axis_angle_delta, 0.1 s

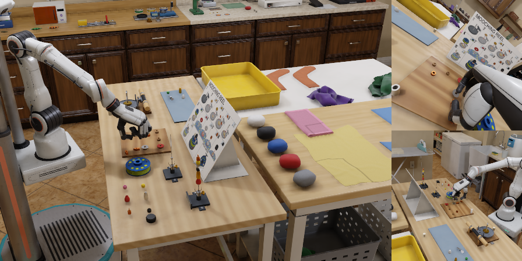R 364 -321 56, 0 -1 -100, 92 -40 0, 10, tips 24 44 154, 25 89 157, 9 62 105, -14 57 94, -30 56 85. Base. Camera -259 -1877 999, 45 75 -48, 85 -52 -2

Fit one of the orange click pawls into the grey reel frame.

position: -0.2 -0.6 -0.1; rotation: 0.04 -0.03 1.00 13.6; gripper: 1.0; thumb: 0.0 0.0 0.0; index: 0.0 0.0 0.0; middle: 0.0 0.0 0.0; ring: 0.0 0.0 0.0; little: 0.0 0.0 0.0
base: 0.0 0.0 0.0
